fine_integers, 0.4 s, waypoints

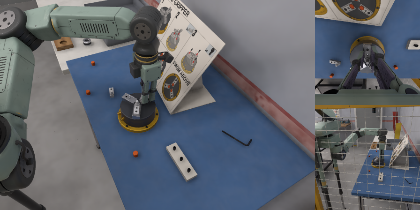R 633 103 95, 0 0 -100, 0 -100 0, 15. Camera 419 -334 601, 33 57 -75, 88 -47 4
63263,10297,9480,31387,-13,-39,1540

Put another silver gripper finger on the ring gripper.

63264,10295,9381,31384,-15,-31,3040
